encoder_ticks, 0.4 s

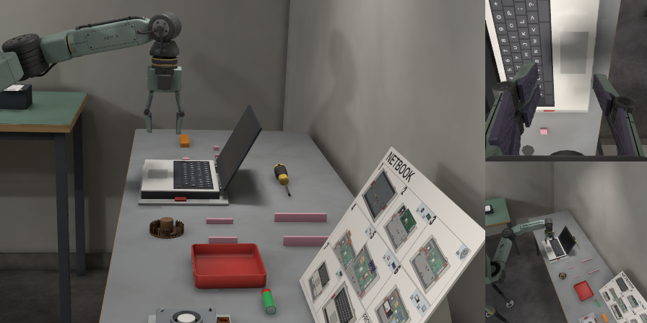R joints -67 105 79 80 -103 -103 74, 738 240 157, 0 -1 -100, -100 0 0, 60. Torso joints 598. Base. Camera 754 -1582 592, 10 96 -28, 100 -9 4
1286,3238,2946,2961,874,877,2886,60,598,0,0,2048

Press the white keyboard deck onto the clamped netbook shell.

done
